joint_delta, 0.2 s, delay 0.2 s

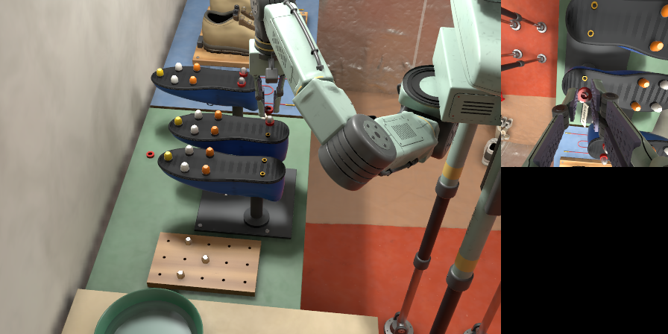R joints -65 115 60 122 -127 -100 16, 554 -32 1018, 0 0 -100, 99 13 0, 18. Torso joints 600. Base. Camera 467 1027 1869, 9 -71 -70, -99 -12 0

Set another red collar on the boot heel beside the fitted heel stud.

R499472522531530516446498 B500500500
